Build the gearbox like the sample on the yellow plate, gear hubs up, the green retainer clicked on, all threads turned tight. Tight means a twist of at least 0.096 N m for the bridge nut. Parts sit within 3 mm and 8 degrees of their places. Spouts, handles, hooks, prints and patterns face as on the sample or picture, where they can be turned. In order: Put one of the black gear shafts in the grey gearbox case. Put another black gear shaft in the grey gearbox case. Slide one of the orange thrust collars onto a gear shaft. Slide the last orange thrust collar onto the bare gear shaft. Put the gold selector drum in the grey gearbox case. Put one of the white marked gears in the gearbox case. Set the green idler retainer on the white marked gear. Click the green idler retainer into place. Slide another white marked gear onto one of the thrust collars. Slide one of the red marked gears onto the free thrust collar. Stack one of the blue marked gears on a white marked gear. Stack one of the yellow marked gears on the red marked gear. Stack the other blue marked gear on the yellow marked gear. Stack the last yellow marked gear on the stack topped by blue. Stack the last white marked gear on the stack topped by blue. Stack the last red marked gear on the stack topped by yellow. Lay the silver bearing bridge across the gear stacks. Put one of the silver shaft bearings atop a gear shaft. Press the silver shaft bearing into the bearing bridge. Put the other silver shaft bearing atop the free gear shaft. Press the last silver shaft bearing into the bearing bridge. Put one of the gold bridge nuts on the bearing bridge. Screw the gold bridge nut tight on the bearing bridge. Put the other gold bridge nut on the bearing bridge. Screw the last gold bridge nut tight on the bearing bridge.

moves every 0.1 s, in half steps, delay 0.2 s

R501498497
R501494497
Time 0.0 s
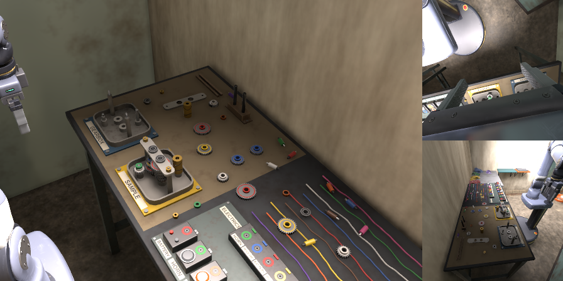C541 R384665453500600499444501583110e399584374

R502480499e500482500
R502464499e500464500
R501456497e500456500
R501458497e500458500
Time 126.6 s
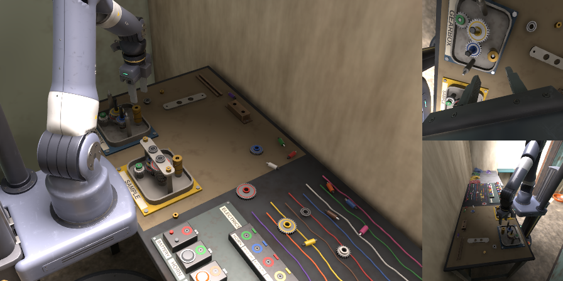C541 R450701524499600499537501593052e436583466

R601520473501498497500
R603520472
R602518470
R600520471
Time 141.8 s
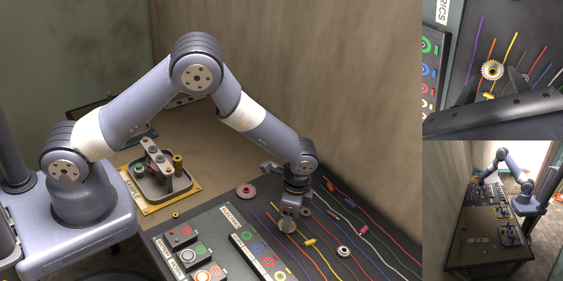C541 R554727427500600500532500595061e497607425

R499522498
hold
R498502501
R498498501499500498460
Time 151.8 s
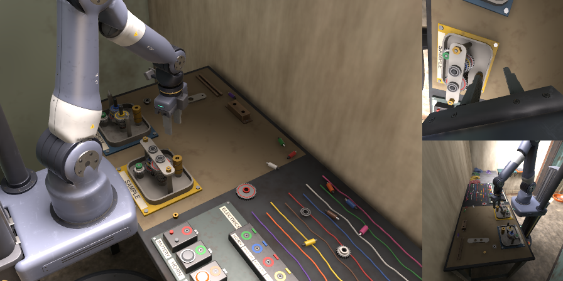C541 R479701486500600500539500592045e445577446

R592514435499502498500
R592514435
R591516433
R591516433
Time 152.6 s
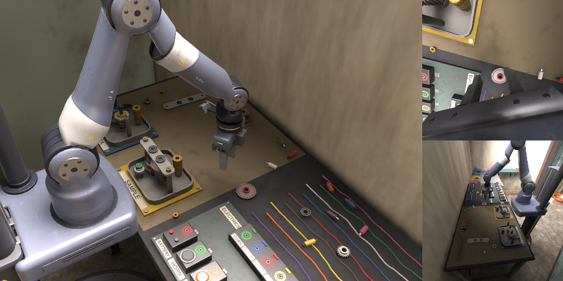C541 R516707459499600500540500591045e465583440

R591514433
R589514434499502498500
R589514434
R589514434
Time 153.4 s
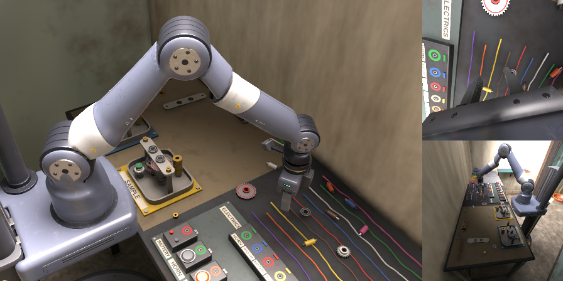C541 R558714429500600500542500591045e492602426

R586514436
R584514437
R579520439
R569524447500502500500
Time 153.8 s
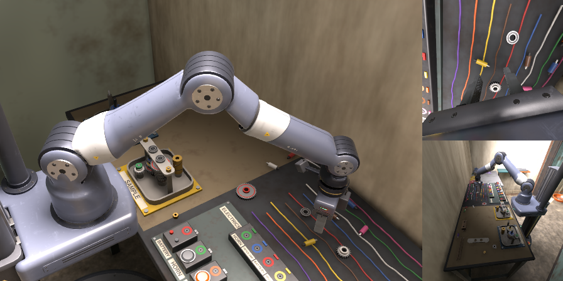C541 R577717415500600500543500591045e503618418

R543526470
R520524487
R505512497
hold
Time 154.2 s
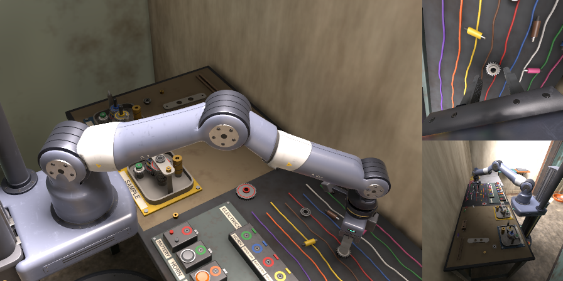C541 R588723408499600500543500590045e510633414

hold
hold
hold
hold
R496496500
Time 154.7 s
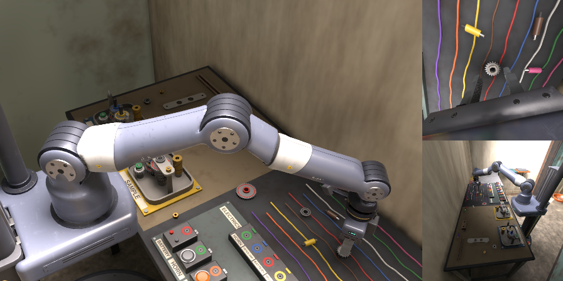C541 R588724407500600500543500590045e510633414

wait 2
R498498501
hold
R498504501
R498514501
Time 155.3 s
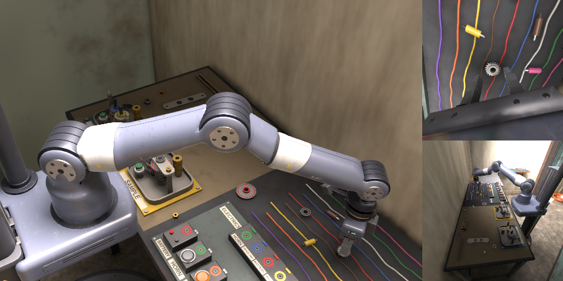C541 R588724408500600500543500590045e510633414

R498522501
R498530501
R498532501
R498526501
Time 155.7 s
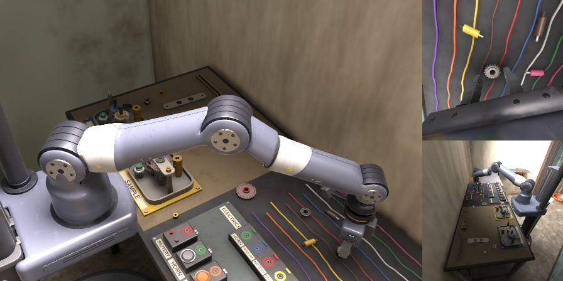C541 R588728408500600500543500590045e511636414

R497514499
R497506499
hold
hold
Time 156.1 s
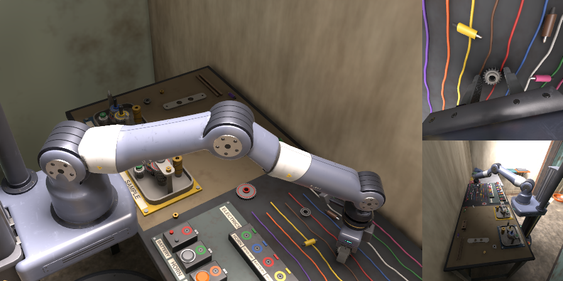C541 R588733408500600500543500590045e512638414

R497498499499500498460
R497498499499500498460
R498498501502500499460
R498498501
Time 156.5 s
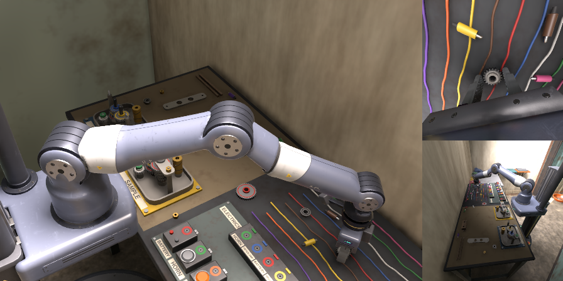C541 R588733408500600500543500590032e512638414

R497498499500500500500
hold
R498498501
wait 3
R497486499
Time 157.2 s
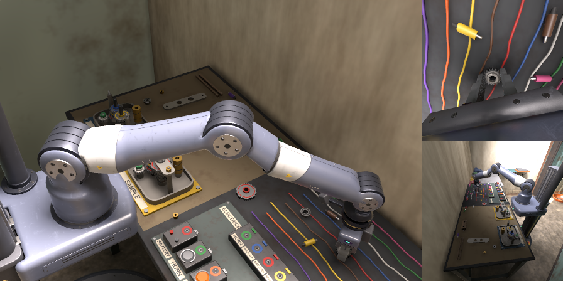C541 R588733408500600500543500590031e512638414

R496470502
R491448505
R482436512
R468444522
R458464532
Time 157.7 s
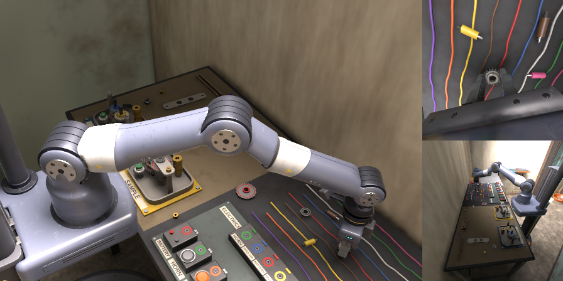C541 R587725409500600500543500590031e509630415

R447476537500498500500
R441480543
R447484537
R459488529
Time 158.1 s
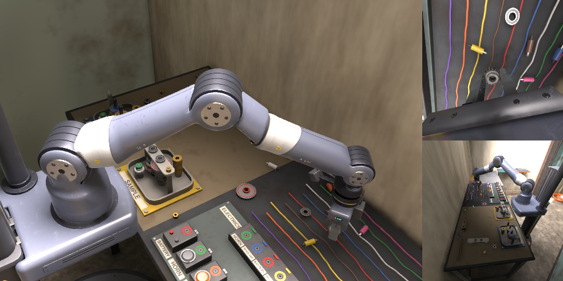C541 R579718414501600500543500590031e504620418

R454490534
R442490545
R426488553
R417488561
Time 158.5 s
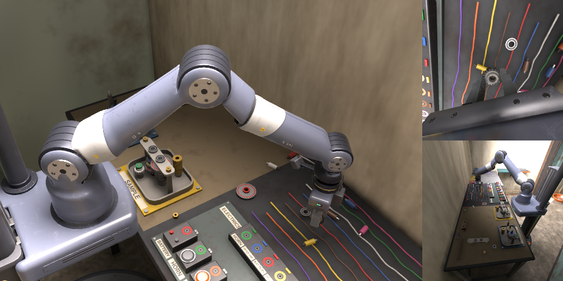C541 R567716424501600500542500591031e497607423

R413486565501498502500
R414486564
R413486565
R413488565
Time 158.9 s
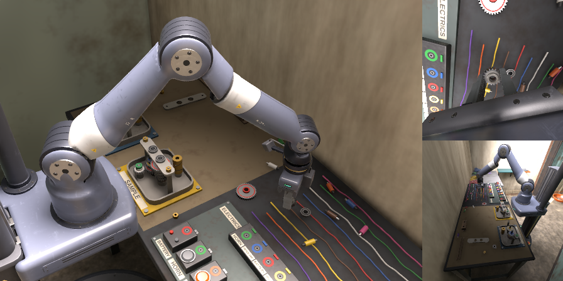C541 R549713437500600500542500591031e486596430

R414488564
R414488564
R413488565500498500500
R413488563
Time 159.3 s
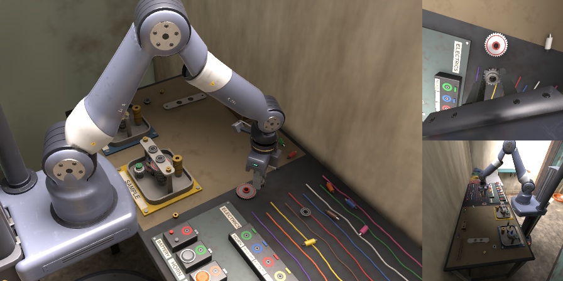C541 R530711451500600500542500591031e475588437

R413488565
R413486565
R413486565501498502500
R416488563
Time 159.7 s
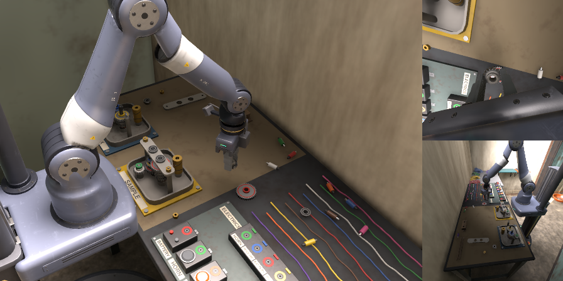C541 R514709464501600499541500591031e466584442

R414488564
R413488565
R413488565503498501500
R414488564
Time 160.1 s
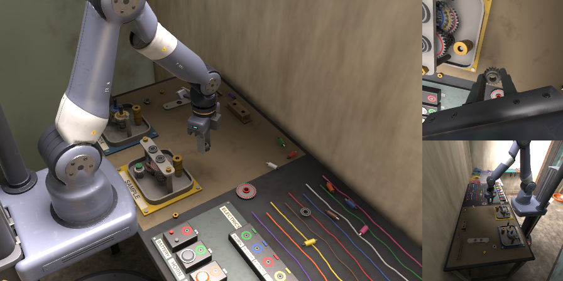C541 R492706479501600499540500592031e452580448

R413488567
R413488567
R415488566
R414488564501498502500
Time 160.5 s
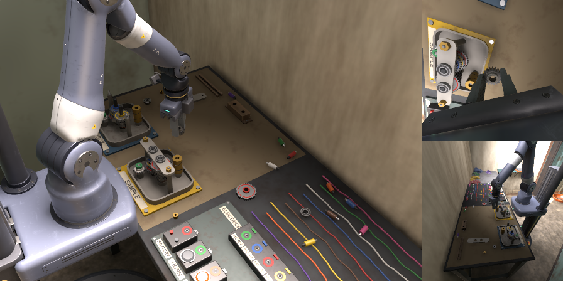C541 R473704494501600500539500592031e443579452

R414488564
R413486567
R415488566
R415488566
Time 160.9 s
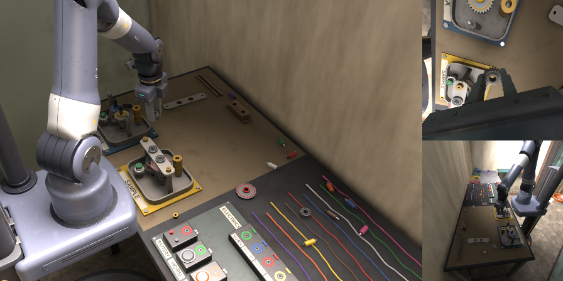C541 R455701508501600500539500592031e435579456

R413488565499498503500
R414490564
R423498560
R433504552
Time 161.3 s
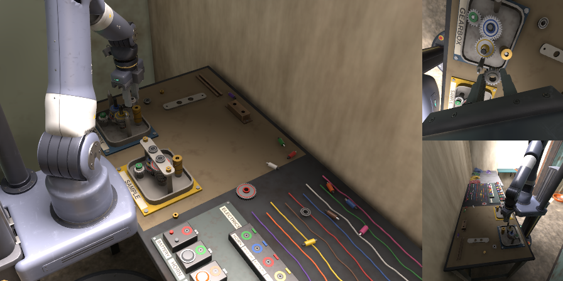C541 R438699520501600499538500592031e430581462

R458514532
R480520513
R493514504
hold
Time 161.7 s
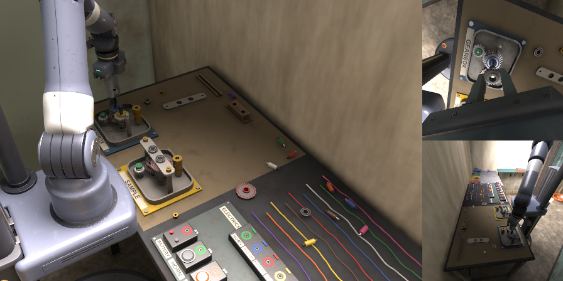C541 R424701531500600499538501593031e425585469

hold
hold
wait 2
R504498495
hold
